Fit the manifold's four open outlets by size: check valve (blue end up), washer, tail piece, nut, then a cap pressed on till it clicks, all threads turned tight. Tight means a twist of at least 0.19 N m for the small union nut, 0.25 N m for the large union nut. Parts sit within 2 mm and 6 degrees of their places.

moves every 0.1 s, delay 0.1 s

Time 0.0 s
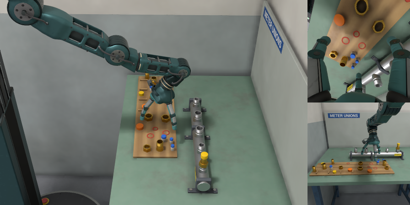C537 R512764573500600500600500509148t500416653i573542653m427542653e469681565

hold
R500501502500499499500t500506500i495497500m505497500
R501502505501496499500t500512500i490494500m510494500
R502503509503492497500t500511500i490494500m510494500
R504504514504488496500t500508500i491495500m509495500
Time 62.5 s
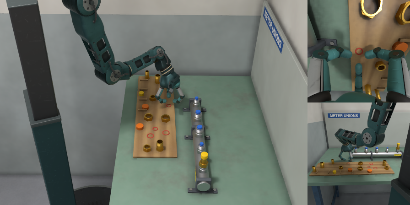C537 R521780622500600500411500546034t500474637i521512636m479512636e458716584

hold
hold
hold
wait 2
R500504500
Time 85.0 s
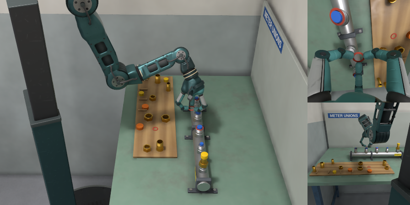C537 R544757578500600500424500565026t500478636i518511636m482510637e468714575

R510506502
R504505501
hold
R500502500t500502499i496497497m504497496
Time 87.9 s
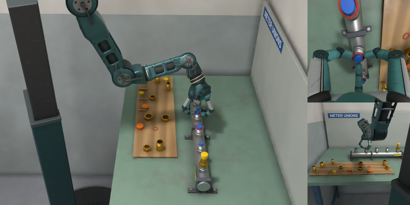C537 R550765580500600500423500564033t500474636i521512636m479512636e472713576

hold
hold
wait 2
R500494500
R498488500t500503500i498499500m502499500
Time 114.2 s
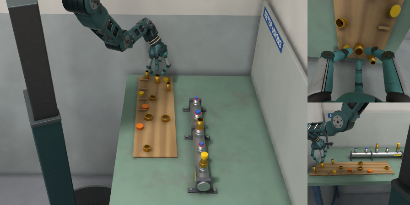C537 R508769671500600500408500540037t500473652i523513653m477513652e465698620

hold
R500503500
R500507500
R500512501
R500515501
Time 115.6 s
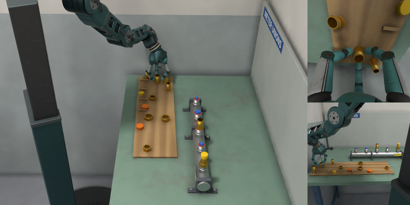C537 R508778672500600500409500540037t500473652i523513653m477513652e466695624

Rt500505500i495497500m504498500
Rt500505500i495497499m504498500
Rt500505500i495497499m504498500
Rt500499500i499500500m504498500
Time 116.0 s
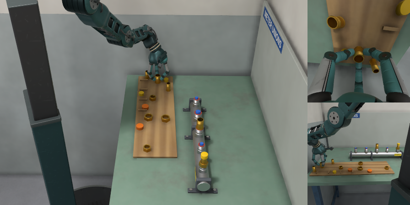C537 R508778672500600500409500540026t500479653i518510653m481511652e466695623

Rt500503498i495497497m504498498
Rt500507497i490494495m508495496
Rt500508497
hold
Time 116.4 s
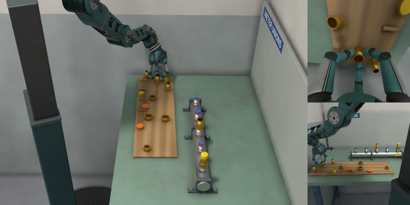C537 R508778672500600500409500540023t500480652i517510652m482510652e466695623

Rm508495496
hold
hold
R500494500
R501488499
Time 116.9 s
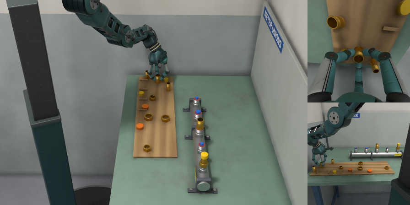C537 R508778672500600500409500540023t500480652i517510652m483510652e466695623

R504481492
R508476483
R513475470t500508496i490494495m509495495
R517476462t500509496i489493494m510494494
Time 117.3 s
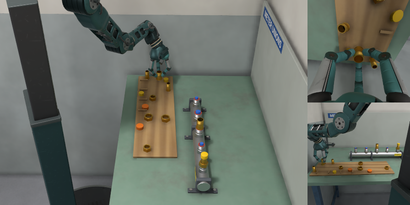C537 R510770667500600500408500540023t500480652i517510652m483510652e465700617

R519478456t500510496i488492494m511493494
R521480455i488492494
R521483454i488492494
R521485454i488492494
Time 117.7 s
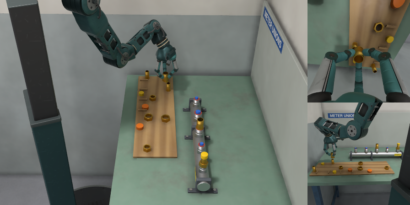C537 R517762651500600500409500540022t500481652i517510652m483510652e464708603

R521487453
R522488453
R522489453
R522489453
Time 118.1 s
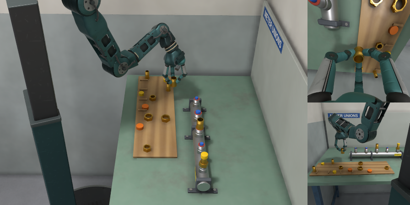C537 R527756629500600500409500540022t500481652i517510652m483510652e464712593

R521490452
R522491452
R522493452
R522493452
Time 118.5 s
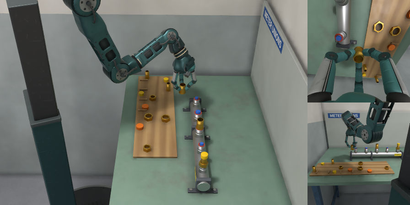C537 R536752610500600500408500540022t500481652i517510652m483510652e466714585

R521494453
R521496454
R519497459
R516499465
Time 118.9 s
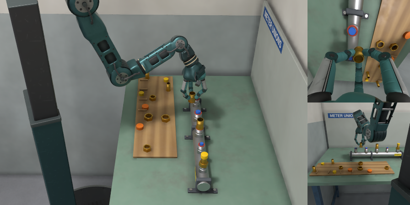C537 R545750590500600500409500540022t500481652i517510652m483510652e469714579

R511501475
R508502482
R505501489
R503501495
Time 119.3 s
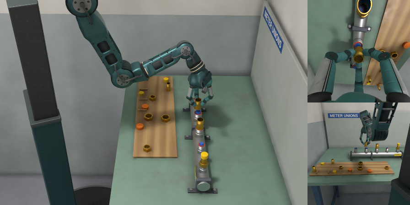C537 R549750581500600500408500540022t500481652i517510652m483510652e472713575

R501501499i488492494
Ri488492494
Ri488492494
Ri488492494
Ri488492494
Ri488492494
Ri488491494
Ri488491494
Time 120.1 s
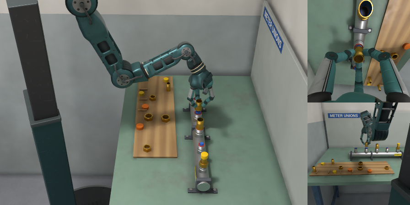C537 R550751579500600500409500540022t500481652i517510652m483510652e472713575

Ri488491494m510494495
R500502500i488491494
R500504499i488491494
R500505499i488491494
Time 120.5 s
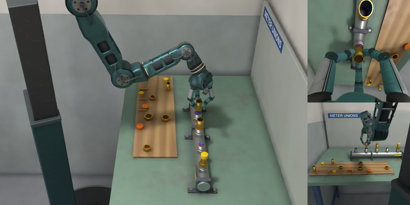C537 R550751579500600500408500540022t500481652i517510653m483510652e472713575

R500504500i488491494
R500504500i488491493
R500504500i488491493
R499505500i488491493
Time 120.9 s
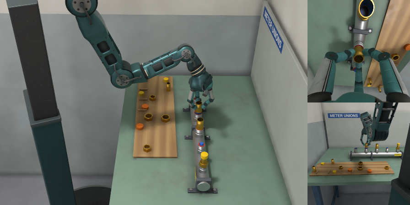C537 R550753579500600500408500540022t500481652i516509653m483510652e471713575

R499505500i489491493
R500505500i489491493
R500504500i489491494
Ri489491494
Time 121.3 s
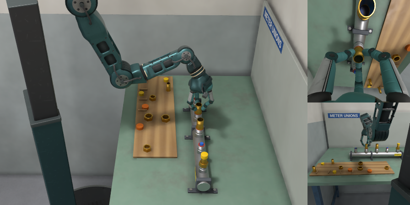C537 R550755579500600500409500540022t500481652i516509652m483510652e471713575

Ri489491494m510493495
Ri489491494
Ri489491494
R500501500t500507497i492493496m508495497
Rt500503499i497498499m503498499
Rt500499500i501500500m499500500
Rt500499500
Rt500498500i501501500m499501500
Rt500498500i502501500m498501500
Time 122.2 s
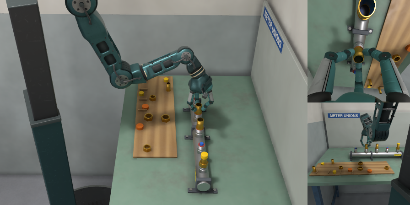C537 R550756579500600500409500540025t500479652i518510653m482511652e471713575

Rt500496500i503502500m497502500
Ri504502500
hold
hold
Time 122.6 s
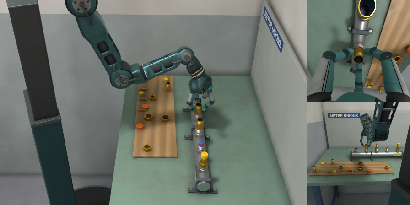C537 R550756579500600500409500540032t500475652i521512653m479512652e471713575

hold
hold
R500494500
R499486501
R498478505
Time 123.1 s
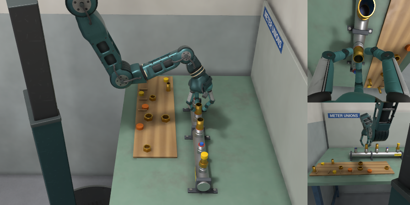C537 R550755579500600500409500540034t500475653i522513653m478513652e471713575

R495475513t500502500i498499500m502499500
R490482528t500503499i496498498m503498499
R484494542t500502500i498499500m501499500
R481505550t500503499i497498499m503498499
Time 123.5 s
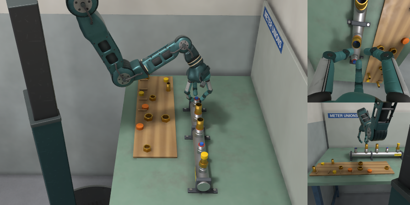C537 R547746587501600500408501540029t500477652i520512652m480512652e472713577

R481511551t500506498i493496497m507496497
R481514550t500499501i501500501m499500501
R481515550t500497501
R481516549i504502502
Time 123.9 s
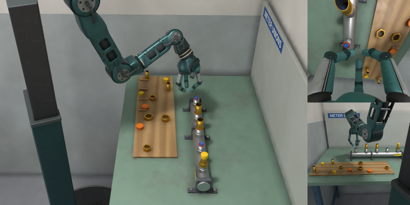C537 R539751608500600499409501540024t500479652i517510652m482510651e468713583

R482517549
R482518549
R482518549501499500500
R482519548
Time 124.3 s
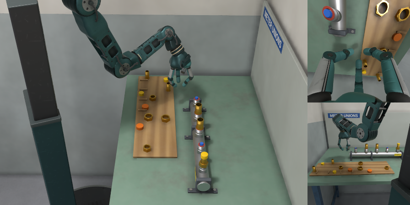C537 R532757626500600499409501540029t500477652i520511653m480512653e467712591

R482518546
R484517541
R486515534
R490512526
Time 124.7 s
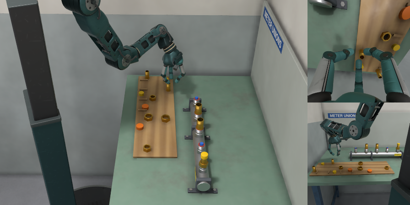C537 R524766647500600500408500540030t500477652i520512653m480512653e467709601

R494509518
R497506510
R498504504
R499502502
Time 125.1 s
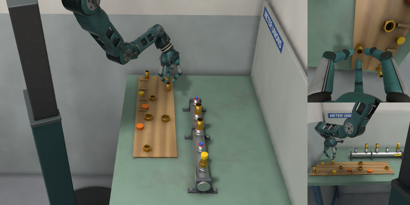C537 R521769654500600500408500540030t500477652i520512653m480512653e467706606

hold
hold
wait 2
R500503499
R500507499
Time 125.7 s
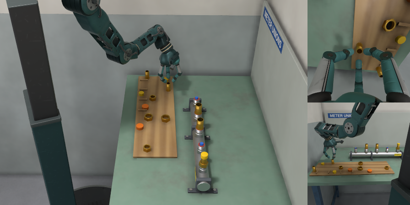C537 R521770654500600500408500540030t500477652i520512653m480512653e467706607

R499512499
R499514500
R499515500
R499513500
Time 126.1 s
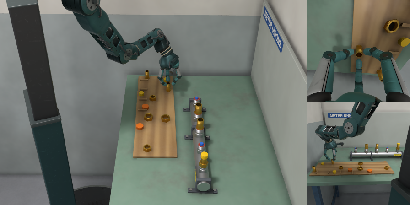C537 R521775654500600500408500540030t500477652i520512653m480512653e468706607

R499509500
R500506500
hold
hold
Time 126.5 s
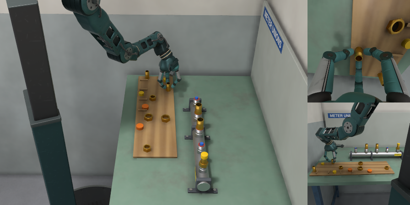C537 R521778654500600500408500540030t500477652i520512653m480512653e468705608

R500500500
Rt500505500i495497500m505497500
hold
Rt500505500i495497500m505497500
Rt500505500i495497499m505497499
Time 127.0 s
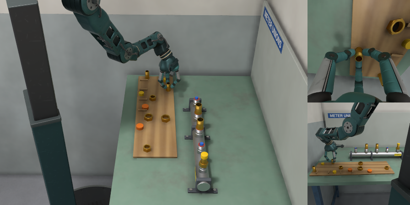C537 R521778654500600500408500540021t500481652i516509653m484509653e468705608

Rt500505500i495497499m505497499
Rt500501499i497498498m503498498
Rt500504497i492496496m507496496
Rt500508495i488493493m512493493
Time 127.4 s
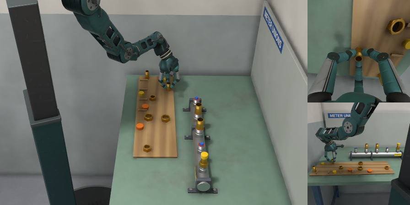C537 R521778654500600500408500540017t500483653i515508653m485508653e468705608

Rt500510495i487493493m512493493
Rt500509496
hold
hold
R501495499
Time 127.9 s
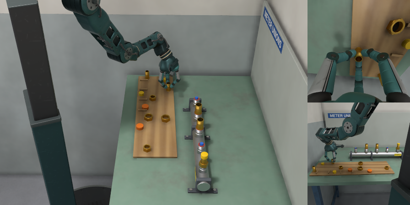C537 R521778654500600500408500540015t500484652i514508652m486508652e468705608

R502489496
R507485487
R513483478
R519479468
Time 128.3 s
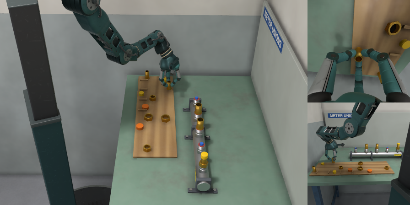C537 R522775652500600500408500539015t500484652i514508652m486508652e467706605

R522475463
R524473460
R524472460
R524472460
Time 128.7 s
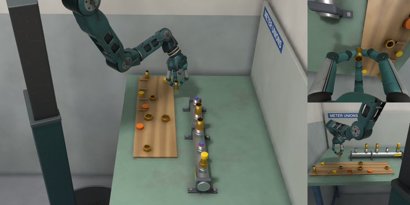C537 R531765637500600501408500540015t500484652i514508652m486508652e468710597

R524474460
R524476459
R524478460
R522483463
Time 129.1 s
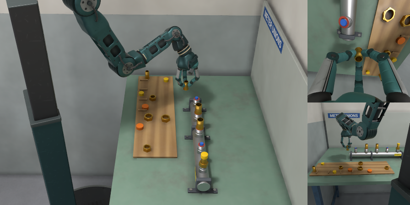C537 R541754620500600501408500540015t500484652i514508652m486508652e472711590

R519489468
R515497476
R511502483
R505504491
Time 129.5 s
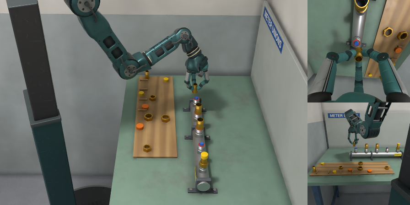C537 R548749608500600501408500540015t500484652i514508652m486508652e476710586

R502504496
hold
hold
hold
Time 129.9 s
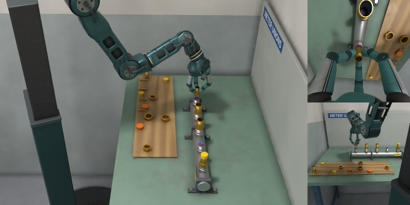C537 R551751604500600500408500540015t500484652i514508652m486508652e476710585

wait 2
R500501500
R500503500
R500505500
R500505501
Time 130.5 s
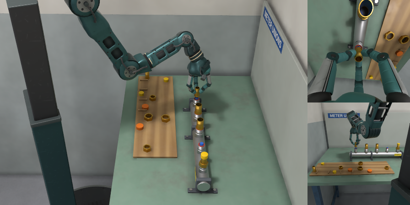C537 R550752604500600500408500540015t500484652i514508652m486508652e476710585

R500505501
R499505500
R499505500
R500504500
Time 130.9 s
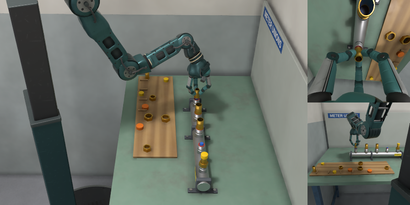C537 R550754604500600500408500540015t500484652i514508652m486508652e475710585

R500504500
R500504500
R500504500
hold
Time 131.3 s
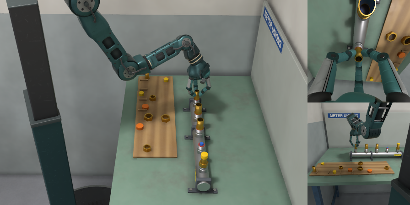C537 R550755605500600500408500540015t500484652i514508652m486508652e475710584

hold
Rt500507497i491494495m508495496
Rt500502499i497498499m503498499
Rt500499500i501500500m499500500
Rt500499500i501501500
Rt500498500i502501500m499501500
Rt500498500i502501500m498501500
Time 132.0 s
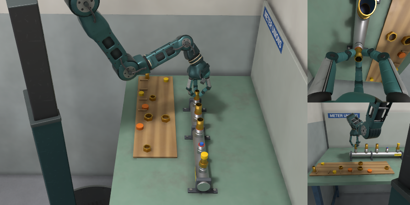C537 R550756605500600500408500540019t500482652i515509652m485509652e475710584

Rt500497500i502501500m497501500
Rt500499500i502501500
Rt500499500i502501500m498501500
Rt500499500i502501500m498501500
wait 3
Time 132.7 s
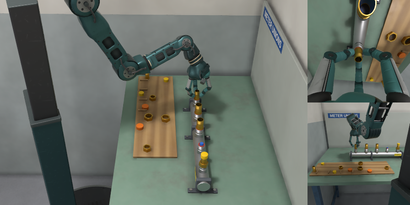C537 R550756605500600500408500540026t500479652i518511652m481511652e475710584

R500494500
R499486500t500498500i501501500m499501500
R497476504500499500500
R492470511500497500500
R482475525500494500500
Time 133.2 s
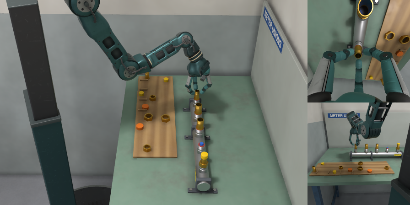C537 R550752605500600500408500540028t500477652i519511652m480511652e476710585

R473485537499491501500
R467497544499488501500
R466504545500487500500
R467511544500486500500
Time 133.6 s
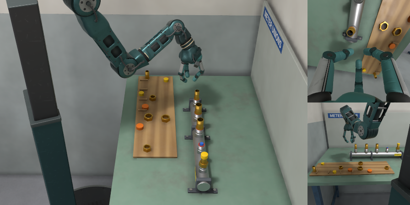C537 R540743618500600500404500528030t500476652i520511652m480512652e472710590

R468513543501485500500
R468517543501485501500
R468518543500485501500
R469519543500485500500
